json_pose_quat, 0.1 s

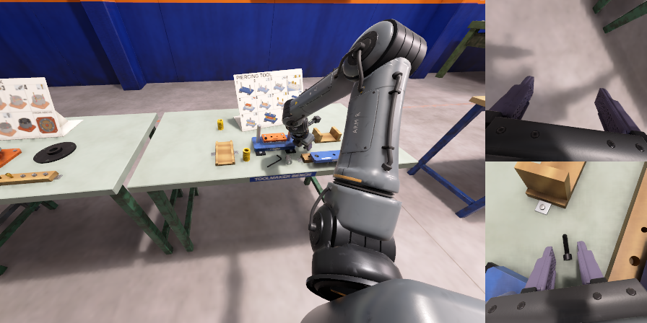R 69 -793 898, -34 -48 -81, -82 58 0, 34. L 503 96 635, 23 -25 -94, -36 -92 16, 94. Base. Head -73 43. Camera 184 -79 1396, 21 -70 -68, -96 -29 0
{"right": {"position": [0.069, -0.793, 0.898], "rotation": [0.278, 0.438, -0.843, 0.142], "gripper": 0.034}, "left": {"position": [0.503, 0.096, 0.635], "rotation": [0.105, 0.970, -0.170, 0.136], "gripper": 0.094}, "base": [0.000, 0.000, 0.000], "head": [-1.278, 0.752]}

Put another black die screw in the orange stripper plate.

{"right": {"position": [0.069, -0.792, 0.897], "rotation": [0.278, 0.438, -0.843, 0.141], "gripper": 0.003}, "head": [-1.276, 0.752]}
